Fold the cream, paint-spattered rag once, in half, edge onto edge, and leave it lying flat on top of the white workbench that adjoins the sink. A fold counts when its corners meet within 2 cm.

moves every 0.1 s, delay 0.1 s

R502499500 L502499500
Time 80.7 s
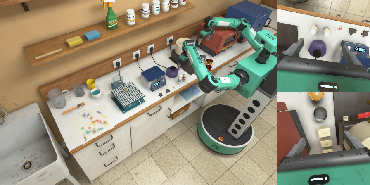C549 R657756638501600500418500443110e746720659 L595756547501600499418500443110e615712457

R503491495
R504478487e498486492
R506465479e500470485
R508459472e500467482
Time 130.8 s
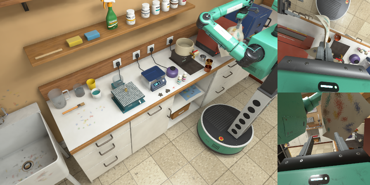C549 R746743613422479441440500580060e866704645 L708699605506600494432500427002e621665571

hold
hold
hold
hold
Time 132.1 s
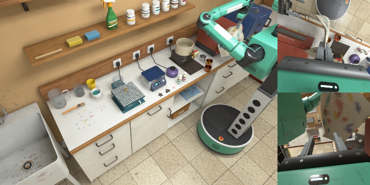C549 R743743611422479441440500580050e865704646 L708699605506600494432500427002e621665571

R476493482500500500495e482511516
R477493482e481513515
R479494483500500500490
R484495487
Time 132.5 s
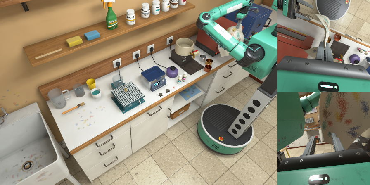C549 R733740604422479441440500580036e858708653 L708699605506600494432500427002e621664571

R489497491
R495498495
hold
hold
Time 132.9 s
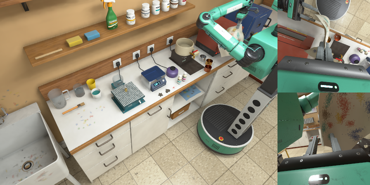C549 R729739601422479441440500580035e853711657 L708699605506600494432500427002e621664571

R500499499501500500465
hold
R499500498500500500500
hold
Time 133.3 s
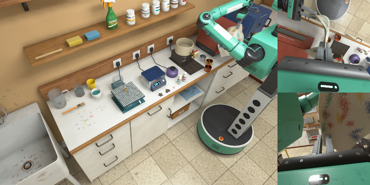C549 R729739601422479441440500580002e853711657 L708699605506600494432500427002e621664571

hold
R500499499
hold
hold
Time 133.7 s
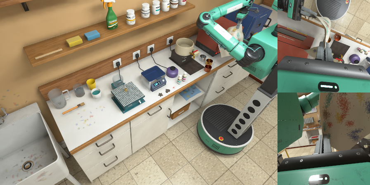C549 R729739601422479441440500580002e853711657 L708699605506600494432500427002e621664571

hold
hold
hold
hold
